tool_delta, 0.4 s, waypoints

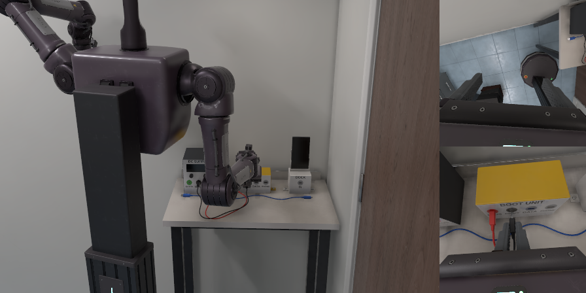R 95 814 1726, 4 77 64, 100 -1 -6, 10. L -513 421 1790, 0 100 0, 94 0 -35, 110. Base. Camera 874, -1 35 94, 100 1 0

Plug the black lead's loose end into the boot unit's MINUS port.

R515499513500500500490 L501500500500500500500 B500500500
